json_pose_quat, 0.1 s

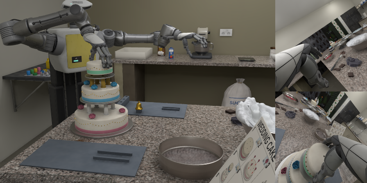R 654 -226 311, 1 0 -100, 100 3 1, 104, tips 9 -10 132, 25 118 130, 7 120 133, -11 116 130. L 750 395 323, 55 16 -82, -79 -21 -57, 89, tips 10 2 134, 26 -104 135, 7 -103 136, -11 -43 72. Base. Camera 1792 -1015 547, -72 65 -26, 67 74 -1
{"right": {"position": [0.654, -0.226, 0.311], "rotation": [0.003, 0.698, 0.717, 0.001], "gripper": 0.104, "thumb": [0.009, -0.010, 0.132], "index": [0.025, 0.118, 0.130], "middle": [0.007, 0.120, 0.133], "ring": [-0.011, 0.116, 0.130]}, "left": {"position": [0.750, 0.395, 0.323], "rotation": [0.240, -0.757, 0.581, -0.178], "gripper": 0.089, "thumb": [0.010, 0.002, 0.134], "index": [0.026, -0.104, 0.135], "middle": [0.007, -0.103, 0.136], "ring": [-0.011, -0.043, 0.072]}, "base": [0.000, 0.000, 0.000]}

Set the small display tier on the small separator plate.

{"right": {"position": [0.654, -0.226, 0.305], "gripper": 0.098, "thumb": [0.001, 0.014, 0.133], "index": [0.023, 0.099, 0.135], "middle": [0.007, 0.100, 0.135], "ring": [-0.010, 0.105, 0.133]}, "left": {"ring": [-0.011, -0.043, 0.071]}}
